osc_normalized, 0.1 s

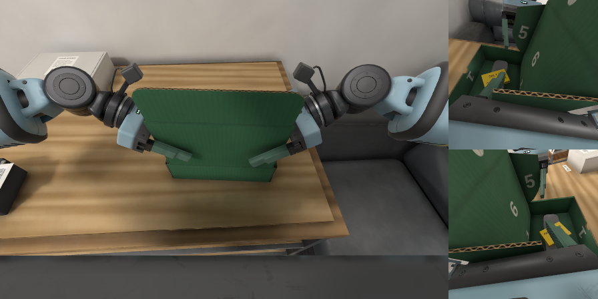R 434 -53 970, -15 86 -48, 99 16 -1, 90. L 439 73 968, -11 -87 -48, -99 13 0, 73. Base. Head 0 55. Camera 190 1 1286, 57 0 -82, 0 -100 0

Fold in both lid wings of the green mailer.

[0.034, 0.002, -0.015, 0.007, 0.113, 0.009, -0.64, 0.027, -0.001, -0.015, -0.001, 0.113, 0.005, -0.09, 0.000, 0.000, 0.000, 0.000, 0.000]
